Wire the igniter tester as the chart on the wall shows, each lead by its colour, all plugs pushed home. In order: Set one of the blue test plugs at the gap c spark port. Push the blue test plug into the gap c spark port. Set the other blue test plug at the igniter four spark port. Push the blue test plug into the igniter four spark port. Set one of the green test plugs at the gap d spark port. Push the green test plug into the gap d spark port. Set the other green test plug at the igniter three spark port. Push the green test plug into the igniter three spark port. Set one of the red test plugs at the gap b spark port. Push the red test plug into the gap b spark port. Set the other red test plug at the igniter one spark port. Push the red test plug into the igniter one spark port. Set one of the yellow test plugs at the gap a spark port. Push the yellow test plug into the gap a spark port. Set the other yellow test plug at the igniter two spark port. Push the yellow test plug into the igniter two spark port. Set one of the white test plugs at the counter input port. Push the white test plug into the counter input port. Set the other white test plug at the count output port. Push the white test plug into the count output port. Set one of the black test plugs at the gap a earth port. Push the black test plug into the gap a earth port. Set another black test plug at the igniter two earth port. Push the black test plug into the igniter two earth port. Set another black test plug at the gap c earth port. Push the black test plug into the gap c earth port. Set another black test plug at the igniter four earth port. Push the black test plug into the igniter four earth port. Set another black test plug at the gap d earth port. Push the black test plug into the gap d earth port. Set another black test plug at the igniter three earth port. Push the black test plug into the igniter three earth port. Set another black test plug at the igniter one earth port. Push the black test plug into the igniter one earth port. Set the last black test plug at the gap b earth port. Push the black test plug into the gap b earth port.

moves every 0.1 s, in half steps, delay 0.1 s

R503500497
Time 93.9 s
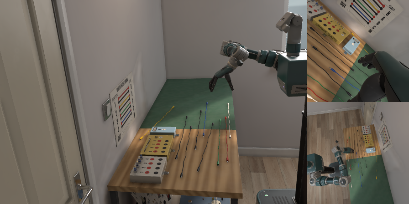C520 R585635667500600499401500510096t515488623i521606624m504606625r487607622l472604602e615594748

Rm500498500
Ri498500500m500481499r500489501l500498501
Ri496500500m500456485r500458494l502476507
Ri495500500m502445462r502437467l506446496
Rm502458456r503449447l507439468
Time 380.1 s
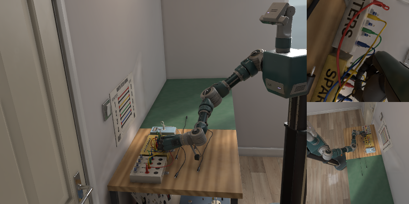C520 R492688609448535578416496446000t516538605i519553607m507545563r490541556l478541551e569644656

R507528502
R507528502
hold
hold
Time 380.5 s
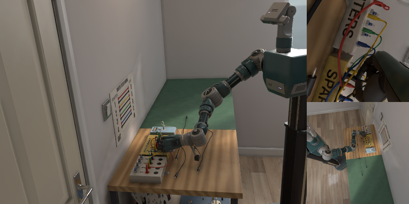C520 R492688609448535578416496446000t515539605i519553607m507545563r490543556l478541551e569644656

R507520502t504515491i503485490m500500501r499500501
R505514502t503506497i501495496m500498503l500500503
R505508502t502495501i499507500m499500506r500498505l501498507
R507502502t502491503i498511501m499499509r500497509l500499505
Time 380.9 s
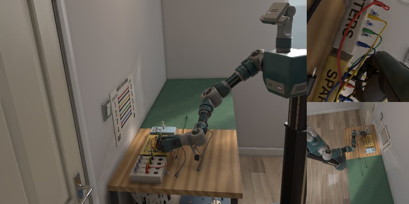C520 R492689609449536578416497446000t516537605i519556607m506544567r490542559l479540555e569644657

R509492495t502490503i498512501l500499503
R512472487t501493500m500500505l500500502
R519458478t500498499i500502500r500500502
R522450473
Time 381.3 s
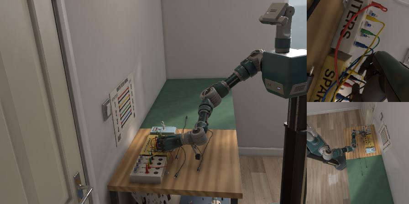C520 R494683607448536578416497446011t518529606i517566608m506544574r490540566l478540558e569644657

R524438468t500501500m500500501l501500501e488476485
R527428464
R528420462
R527426462l500499501
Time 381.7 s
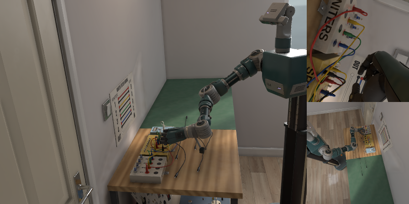C520 R499669599448536578416497446010t518529607i518565608m506543574r490540566l479540559e566639654

R519450476
hold
R502498499
hold
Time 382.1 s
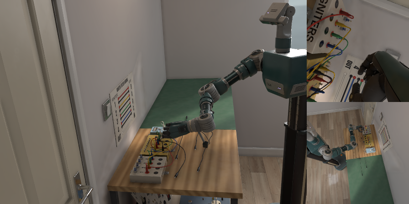C520 R501665597449536578416498446010t518529607i518565608m506543574r490540566l478539559e566637652

B501501500
B505508500
B513519500
B518527500
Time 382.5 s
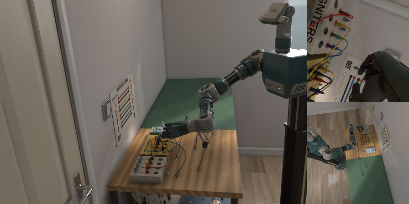C520 R500664595449536578416497446010t518529607i518565608m506543574r490540566l478539559e565637648

B518525500
B510514501
hold
hold
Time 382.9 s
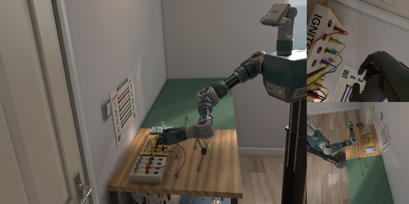C520 R497665584449535578416498446010t518529607i518565608m506543574r490540566l478539559e562637640

hold
hold
hold
hold
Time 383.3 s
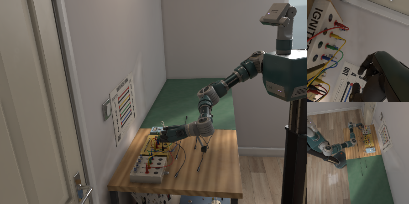C520 R497665586449536578416498446010t518529607i518565608m506543574r490540566l478539559e563637641

hold
hold
R512502491489508493500
R519504482478518487500
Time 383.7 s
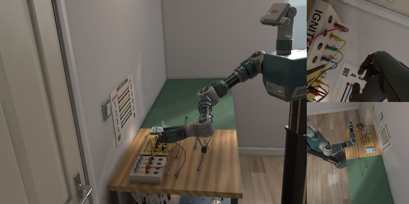C520 R499665585453541578414497449010t518529607i518565608m506543574r490540566l478539559e563637640

R523506476472522483500
R521508482472522483500
R518510485471522485500
R517510487469522486500
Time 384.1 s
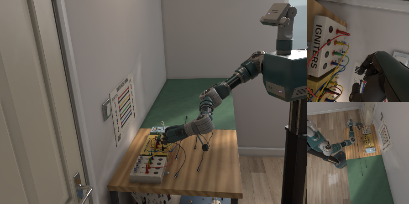C520 R502668581469559574408498462010t518529607i518565608m506543574r490540566l478539559e565638634

R515510488470522488500
R515510488469522490500
R513512489469522492500
R514512491469522492500
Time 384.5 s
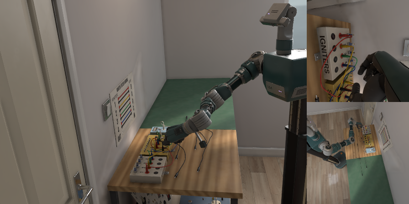C520 R506671578486578561402499479010t518529607i518565608m506543574r490540566l478539559e567640631

R514512491467522493500
R512512491466522495500
R511514494467522497500
R511516494467524497500e507514508
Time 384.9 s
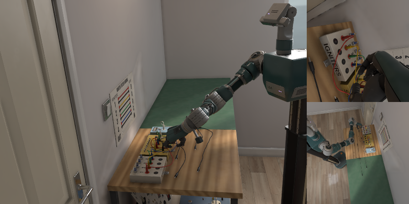C520 R508674576496590544400499493010t518529607i518565608m506543574r490540566l478539559e569643632

R511516494468524499500
R510516492468522501500
R510516492467522502500
R511516494467522504500
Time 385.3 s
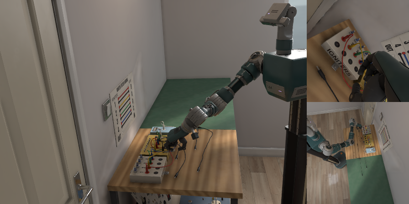C520 R510679573502598518401499512010t518529607i518565608m506543574r490540566l478539559e571648634

R511518496468522506500
R511518494468522506500
R509520495469522507500
R509522495469522509500
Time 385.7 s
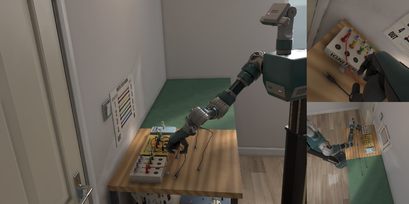C520 R511682572499600498403499526010t518529607i518565608m506543574r490540566l478539559e576655637

R511524494467522510500
R511524494468522512500
R511526494471522513500
R508526493473522512500
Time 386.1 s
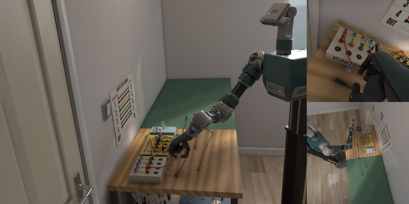C520 R512688570487596475410499543010t518529607i518565608m506543574r490540566l478539559e583662641

R506518493481514507500
hold
hold
hold
R497516493500496500500
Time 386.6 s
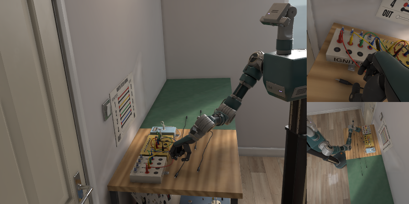C520 R512690569484594470412500547010t518529607i518565608m506543574r490540566l478539559e586665641

R491534486500494500500e494496496
R488546485502492499500e493494494
R488546485503492501500e495496493
R493542486501494502500
